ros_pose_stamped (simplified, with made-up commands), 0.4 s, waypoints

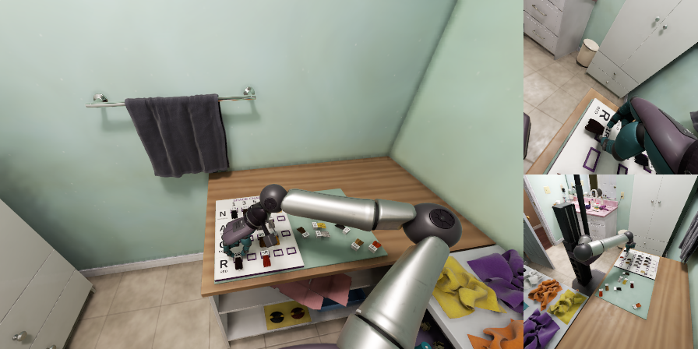R 391 197 55, -1 0 -100, -8 100 0, 10, tips 15 29 124, 15 62 125, 6 45 62, -10 43 56, -22 42 51. Base. Camera 29 147 639, 79 -6 -61, -7 -100 0
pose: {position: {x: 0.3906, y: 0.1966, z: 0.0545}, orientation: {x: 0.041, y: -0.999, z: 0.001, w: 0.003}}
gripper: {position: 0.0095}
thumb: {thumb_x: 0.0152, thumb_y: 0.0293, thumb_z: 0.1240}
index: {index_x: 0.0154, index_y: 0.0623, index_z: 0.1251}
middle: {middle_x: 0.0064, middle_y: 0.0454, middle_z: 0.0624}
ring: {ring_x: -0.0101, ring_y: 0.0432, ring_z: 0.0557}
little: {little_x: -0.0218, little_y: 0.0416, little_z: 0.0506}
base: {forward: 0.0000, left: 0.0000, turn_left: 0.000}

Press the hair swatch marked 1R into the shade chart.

pose: {position: {x: 0.3901, y: 0.1973, z: 0.0430}, orientation: {x: 0.037, y: -0.999, z: 0.002, w: 0.003}}
gripper: {position: 0.0000}
thumb: {thumb_x: 0.0163, thumb_y: 0.0436, thumb_z: 0.1200}
index: {index_x: 0.0174, index_y: 0.0483, index_z: 0.1202}
ring: {ring_x: -0.0102, ring_y: 0.0435, ring_z: 0.0556}
little: {little_x: -0.0214, little_y: 0.0416, little_z: 0.0506}
base: {forward: 0.0000, left: 0.0004, turn_left: 0.000}
